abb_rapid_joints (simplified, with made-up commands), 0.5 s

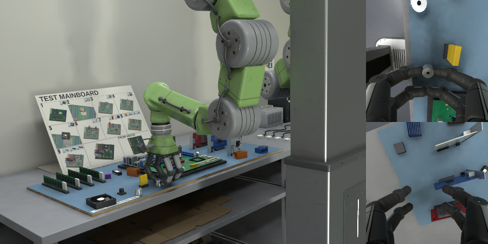R joints 18 0 44 72 115 154 21, 491 -334 980, 0 0 -100, 26 97 0, 56, tips 19 -36 146, 18 36 147, -18 36 147, -18 -36 147. L joints -7 -38 42 97 135 127 -37, 331 166 874, 0 0 -100, 100 2 0, 11, tips 18 15 130, 18 -13 131, -18 -6 127, -18 6 127. Torso joints 814. Base. Camera -613 968 1258, 72 -68 -16, -69 -72 -4
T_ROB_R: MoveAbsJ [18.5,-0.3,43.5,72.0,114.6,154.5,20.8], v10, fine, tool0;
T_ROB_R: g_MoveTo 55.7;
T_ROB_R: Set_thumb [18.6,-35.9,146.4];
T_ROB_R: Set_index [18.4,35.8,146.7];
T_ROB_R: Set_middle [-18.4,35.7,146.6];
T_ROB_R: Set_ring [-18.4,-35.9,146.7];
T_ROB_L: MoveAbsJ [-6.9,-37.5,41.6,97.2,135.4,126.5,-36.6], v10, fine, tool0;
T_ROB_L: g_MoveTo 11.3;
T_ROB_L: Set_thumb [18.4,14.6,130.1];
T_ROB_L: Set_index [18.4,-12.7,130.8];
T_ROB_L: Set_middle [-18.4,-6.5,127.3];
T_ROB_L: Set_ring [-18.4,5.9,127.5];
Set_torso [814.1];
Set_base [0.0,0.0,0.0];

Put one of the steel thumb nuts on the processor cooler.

T_ROB_R: MoveAbsJ [18.5,-0.1,43.4,72.0,114.6,154.4,20.8], v10, fine, tool0;
T_ROB_R: g_MoveTo 56.0;
T_ROB_R: Set_thumb [18.6,-35.5,146.5];
T_ROB_R: Set_index [18.4,36.1,146.7];
T_ROB_R: Set_middle [-18.4,36.1,146.7];
T_ROB_R: Set_ring [-18.4,-36.2,146.7];
T_ROB_L: MoveAbsJ [-12.5,-38.5,53.1,93.3,127.4,138.3,-55.8], v150, fine, tool0;
T_ROB_L: g_MoveTo 0.0;
T_ROB_L: Set_thumb [18.4,7.3,126.3];
T_ROB_L: Set_index [18.4,0.4,123.8];
T_ROB_L: Set_middle [-18.4,0.1,123.7];
T_ROB_L: Set_ring [-18.4,-0.7,123.8];
Set_base [-0.1,0.0,0.0];
